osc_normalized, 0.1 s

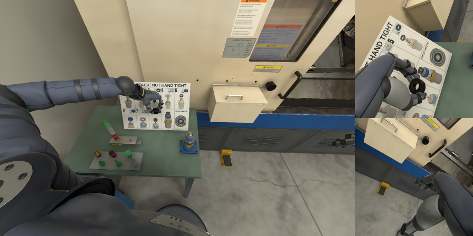R 422 -359 345, 0 0 -100, 98 17 0, 96, tips 15 -12 123, 21 106 124, 4 106 125, -13 107 122, -28 104 102. L 510 308 213, 0 0 -100, -92 38 0, 26, tips 15 -25 124, 24 -66 125, 6 -67 125, -10 -43 56, -22 -42 51. Base. Head 22 50. Camera 121 29 700, 60 24 -77, 37 -93 0

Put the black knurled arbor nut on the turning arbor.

[0.000, 0.000, 0.000, 0.000, 0.000, 0.000, -1.00, 0.000, 0.000, 0.000, 0.000, 0.000, 0.000, 0.000, 0.000, 0.000, 0.000, 0.000, 0.000, 0.000, 0.000, 0.000, -0.021, -0.141, -0.020, -0.003, 0.004, 0.136, 0.76, 0.000, 0.000, 0.000, 0.000, 0.000, 0.000, 0.000, 0.000, 0.000, 0.000, 0.000, 0.000, 0.000, 0.000, 0.000, 0.000, 0.000, 0.000, 0.000, 0.000]
